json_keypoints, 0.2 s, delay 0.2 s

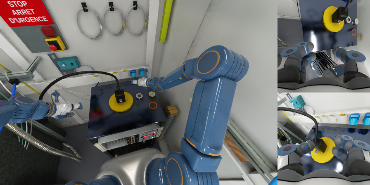R 592 -151 290, 76 50 -41, 36 -85 -37, 39, tips 0 -31 107, 15 31 109, -15 31 109. L 428 244 313, 42 -37 -83, -4 -92 39, 40, tips 0 31 115, 15 -31 117, -15 -31 117. Camera 57 -20 787, 64 -17 -75, -26 -97 0
{"right": {"points": [500.2, -211.2, 338.7, 581.2, -126.1, 300.7, 602.4, -176.2, 278.8], "thumb": [0.0, -30.8, 107.0], "index": [15.3, 30.5, 109.0], "middle": [-15.3, 30.5, 109.0]}, "left": {"points": [378.1, 288.1, 412.4, 427.1, 216.4, 324.3, 429.6, 271.5, 301.2], "thumb": [0.0, 31.3, 115.0], "index": [15.2, -31.1, 116.7], "middle": [-15.2, -31.1, 116.7]}}

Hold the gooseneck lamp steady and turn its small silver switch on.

{"right": {"points": [520.1, -162.2, 317.3, 596.2, -74.5, 273.0, 616.7, -129.9, 246.0], "thumb": [0.0, -34.3, 107.6], "index": [15.3, 33.4, 109.2], "middle": [-15.3, 33.4, 109.2]}, "left": {"points": [380.0, 217.2, 349.5, 448.0, 144.3, 275.4, 446.6, 201.4, 245.8], "thumb": [0.0, 34.4, 115.8], "index": [15.2, -32.9, 117.2], "middle": [-15.2, -32.9, 117.2]}}
